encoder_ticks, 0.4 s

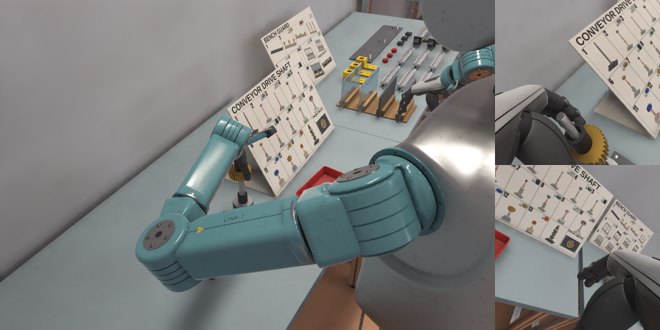R joints 51 86 -59 134 47 -60 59, 404 -338 213, 0 0 -100, 100 0 0, 96, tips 15 -12 123, 21 106 124, 4 106 125. L joints 59 47 -61 109 44 -65 63, 531 162 197, 0 -28 -96, -100 2 -1, 50, tips 15 -13 124, 24 -78 125, 6 -79 126. Torso joints 352. Base. Camera -194 554 844, 69 -39 -61, -54 -84 -6
2628,3029,1375,3578,2586,1368,2717,96,15,-12,123,21,106,124,4,106,125,2721,2581,1350,3290,2552,1313,2761,50,15,-13,124,24,-78,125,6,-79,126,352,0,0,2048

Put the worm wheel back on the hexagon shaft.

2627,3030,1375,3579,2586,1369,2718,96,15,-12,123,21,106,124,4,106,125,2650,2561,1331,3238,2478,1391,2763,36,15,-18,124,24,-75,125,6,-76,126,352,0,0,2048
